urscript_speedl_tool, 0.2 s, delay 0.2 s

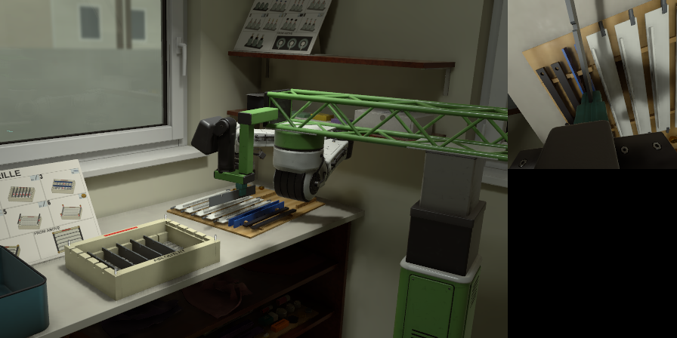R -29 554 1835, 1 100 3, -69 -2 72, 3. Base. Camera 678, 1 25 97, 100 -3 0

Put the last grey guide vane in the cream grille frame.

speedl(in_tool([0.174, -0.013, -0.041, 0.00, 0.03, -0.72]), a=5)
rq_move(254)
set_base([0.000, 0.000, 0.00])
